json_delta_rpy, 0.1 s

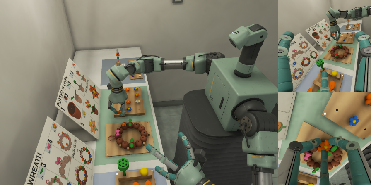R 559 -115 93, 0 0 -100, -100 -1 0, 23, tips 0 -18 146, 17 9 147, -18 10 146. L 407 291 294, 52 -85 -7, -82 -52 23, 142, tips 0 82 147, 71 -41 147, -71 -41 147. Base. Camera 515 683 871, -6 -77 -63, -100 9 -1

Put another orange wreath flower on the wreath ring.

{"right": {"position": {"x": -1.6, "y": 22.8, "z": 0.2}, "grip": 0.05}}
